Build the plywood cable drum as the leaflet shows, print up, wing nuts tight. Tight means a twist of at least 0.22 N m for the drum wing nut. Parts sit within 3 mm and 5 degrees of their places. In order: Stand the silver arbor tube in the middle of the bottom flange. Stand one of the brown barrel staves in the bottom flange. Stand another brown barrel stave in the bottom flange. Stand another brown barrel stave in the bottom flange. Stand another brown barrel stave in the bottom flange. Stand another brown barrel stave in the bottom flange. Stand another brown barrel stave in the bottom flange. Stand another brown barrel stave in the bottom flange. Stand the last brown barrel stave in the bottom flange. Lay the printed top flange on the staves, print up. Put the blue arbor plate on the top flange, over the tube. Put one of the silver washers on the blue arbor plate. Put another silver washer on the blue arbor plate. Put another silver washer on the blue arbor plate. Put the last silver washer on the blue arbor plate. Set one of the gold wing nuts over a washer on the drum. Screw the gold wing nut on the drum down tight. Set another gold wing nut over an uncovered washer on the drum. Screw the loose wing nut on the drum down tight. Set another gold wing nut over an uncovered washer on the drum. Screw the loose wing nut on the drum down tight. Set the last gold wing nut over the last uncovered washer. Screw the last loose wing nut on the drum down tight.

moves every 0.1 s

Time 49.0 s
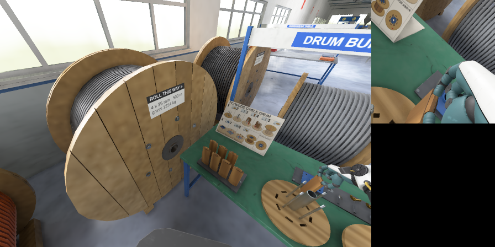C539 R663652322481598503533503594015t518526607i517566608m506545563r490542556l478542551e610606238 E512539

R513498463500471500500
R505500468501476500500
R497502476501483501500
R491503485500490500500
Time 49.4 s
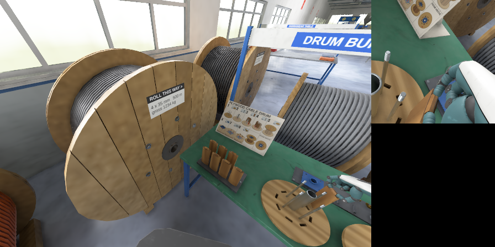C539 R665653310481598498502502600015t518526607i517566608m506545563r490542556l478542551e614598236 E512539

R489502492499495500500
R490502497
R493500499
hold
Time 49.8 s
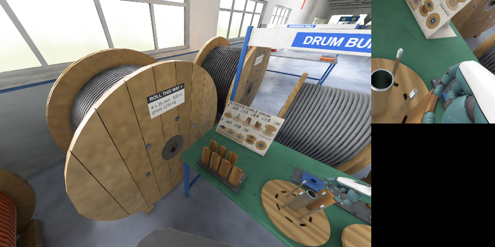C539 R662655309481598497499503600015t518526607i517566608m506545563r490542556l478542551e615599232 E512539

hold
R498498500
R496499501
R495499501
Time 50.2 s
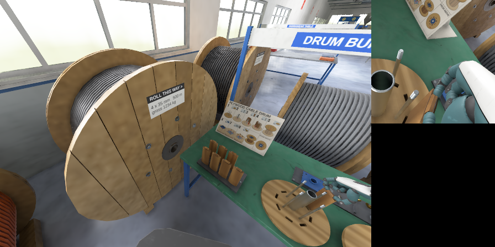C539 R661655309481598497500503600015t518526607i517566608m506545563r490542556l478542551e615599232 E512539

R495499501
hold
R497500500
R498501499
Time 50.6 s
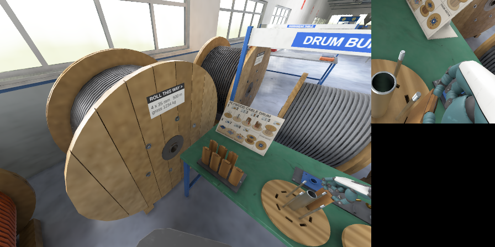C539 R661656310481598497500503600015t518526607i517566608m506545563r490542556l478542551e614600232 E512539

R498502499
R498503499501500500500
R498503499
R498503498501499500500
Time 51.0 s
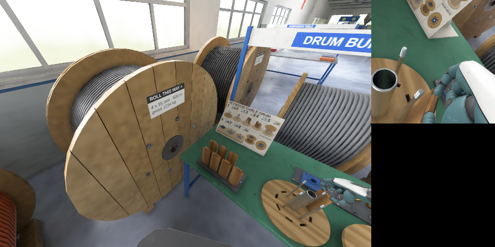C539 R661658310481598498499502600015t518526607i517566608m506545563r490542556l478542551e614600232 E512539

R498502498501499499500
R498501498
R498500498501500500500
hold
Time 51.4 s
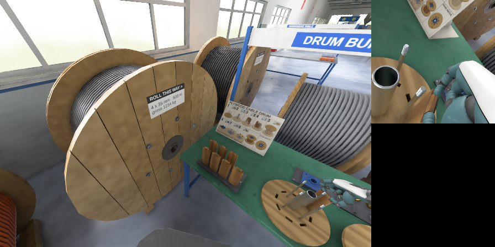C539 R661659309481598499499501600015t518526607i517566608m506545563r490542556l478542551e614600232 E512539

hold
hold
R498498499t500508497i501492497
R498496499t500501500i500499500
Rt500498500i500502500
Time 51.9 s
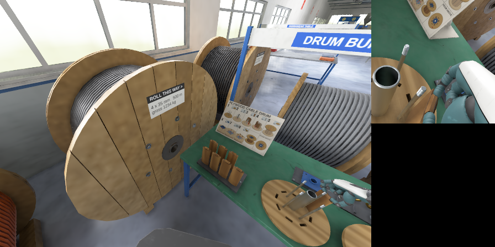C539 R661658309481598499499501600015t518526607i517567608m506545563r490542556l478542551e614600231 E512539

R499496500t500495501i500504500
R498494500t500495500i500505500
R498490500t500497500
R498485499t499500499m500499505r500498503l500499501
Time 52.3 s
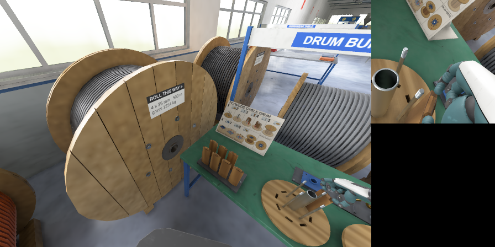C539 R660656309481598499499501600022t518521607i517572608m506545563r490542556l478542551e615600230 E512539

R499481499i499501499m500498507r500498506l501498505
R498479499m500498508r500498506l500499504
R498479499m500500506r500500503l500499503
R498483500m500501504r500500502l500500502
